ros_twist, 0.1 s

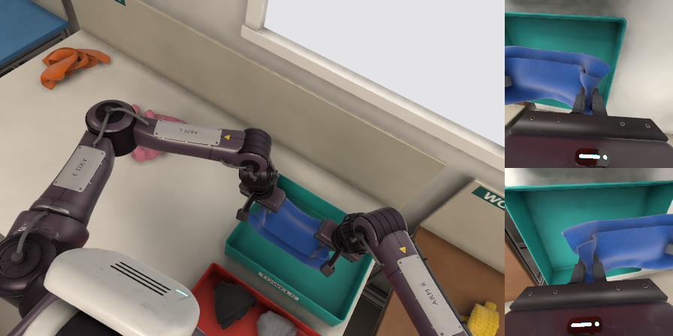R 531 -157 1004, 20 17 -96, -4 99 17, 13. L 531 31 1003, 20 -16 -97, 4 99 -16, 11. Base. Camera 79 -90 1872, 51 21 -83, 53 -84 12

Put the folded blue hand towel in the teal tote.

right_twist: {linear: {x: 0.172, y: -0.084, z: -0.051}, angular: {x: -0.06, y: -0.01, z: -0.04}}
right_gripper: {position: 0.007}
left_twist: {linear: {x: 0.168, y: -0.083, z: -0.052}, angular: {x: 0.05, y: 0.01, z: 0.00}}
left_gripper: {position: 0.006}
cmd_vel: {linear: {x: 0.000, y: 0.000}, angular: {z: 0.00}}
